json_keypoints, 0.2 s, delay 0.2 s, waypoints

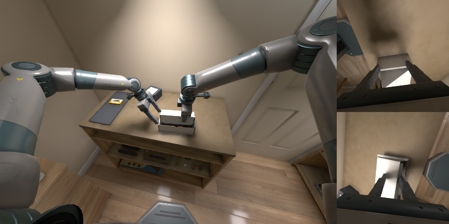R 598 -41 130, 28 -1 -96, -96 1 -28, 48. L 627 126 82, 0 -46 -89, 100 0 0, 95. Base. Camera 133 9 619, 71 7 -70, 10 -100 0
{"right": {"points": [565.2, -39.7, 245.5, 630.9, -41.0, 139.5, 565.6, -40.1, 120.8]}, "left": {"points": [627.6, 180.7, 188.3, 684.6, 125.4, 81.7, 569.8, 125.7, 81.9]}, "base": [0.0, 0.0, 0.000]}

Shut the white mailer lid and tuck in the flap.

{"right": {"points": [562.4, -39.4, 230.1, 628.5, -41.1, 124.5, 564.1, -40.1, 105.5]}, "left": {"points": [627.2, 178.8, 177.4, 684.2, 125.8, 69.5, 569.0, 126.1, 69.9]}, "base": [0.7, 0.0, 0.000]}
